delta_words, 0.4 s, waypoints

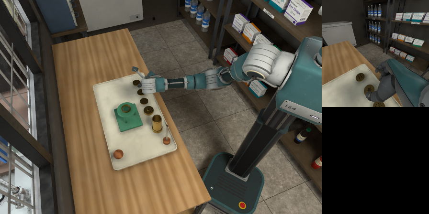R -107 949 881, -48 80 35, 58 -1 82, 42, tips 15 8 125, 16 85 125, 6 44 74, -10 40 66, -21 39 59. Base. Camera 1861, -1 81 59, 100 1 0

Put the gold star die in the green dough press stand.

R left 6 down 85 away 3 cw 1 open 1t500500500i500501500m500500500r500500500l500500500 B500500500
